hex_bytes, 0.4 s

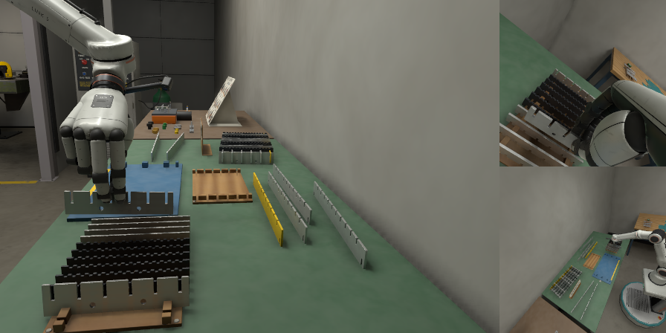R -247 235 658, -1 100 -8, 15 -7 -99, 0, tips 22 57 176, 33 77 178, 9 77 177, -14 60 79, -31 59 72. Base. Camera 344, 1 26 96, 100 -2 0

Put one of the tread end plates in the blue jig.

76D3637E27FF7CB7FFFFF800800800800800800800800800800800800800800800800800800
